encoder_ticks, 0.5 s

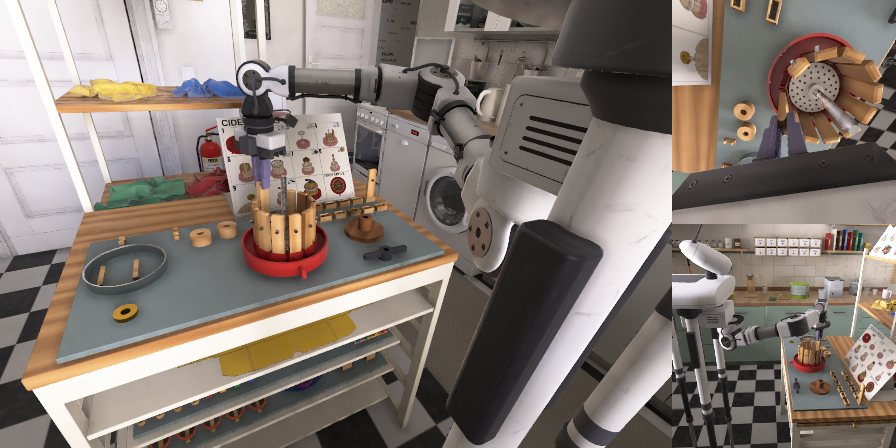R joints 24 108 -90 92 -72 89 125, 734 218 185, 1 0 -100, -84 -54 -1, 10. Torso joints 667. Base. Camera 31 349 477, 79 -37 -49, -39 -92 5
2316,3279,1027,3092,1228,3066,3473,10,667,0,0,2048

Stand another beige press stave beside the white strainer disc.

2317,3267,1015,3101,1216,3052,3476,0,667,0,0,2048
